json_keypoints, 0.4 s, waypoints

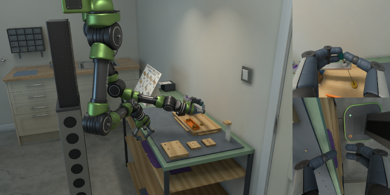R 276 -43 36, 0 4 -100, -100 0 0, 19, tips 0 -18 130, 12 17 131, -12 17 131. L 698 17 179, 96 26 -2, 23 -87 -43, 4, tips 0 13 129, 12 -7 129, -12 -10 131. Base. Camera -46 -1343 778, 24 91 -34, 96 -27 -3
{"right": {"points": [276.4, -47.8, 155.9, 295.6, -43.2, 36.0, 257.0, -43.1, 36.0], "thumb": [0.0, -18.4, 129.7], "index": [11.5, 17.1, 130.7], "middle": [-11.5, 17.4, 130.6]}, "left": {"points": [582.6, -14.5, 181.6, 701.1, 6.7, 174.1, 695.6, 27.6, 184.5], "thumb": [0.0, 13.0, 129.1], "index": [11.5, -6.5, 129.2], "middle": [-11.5, -9.5, 130.6]}, "base": [0.0, 0.0, 0.000]}

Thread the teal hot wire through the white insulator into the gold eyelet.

{"right": {"points": [276.5, -47.7, 155.9, 295.8, -43.2, 35.9, 256.9, -43.1, 36.0], "thumb": [0.0, -18.4, 129.8], "index": [11.5, 17.4, 130.5], "middle": [-11.5, 17.6, 130.5]}, "left": {"points": [582.5, -14.7, 179.0, 700.6, 8.2, 172.1, 696.0, 25.6, 180.8], "thumb": [0.0, 10.4, 127.6], "index": [11.5, -6.2, 129.3], "middle": [-11.5, -6.2, 129.1]}, "base": [-0.1, 0.0, 0.000]}
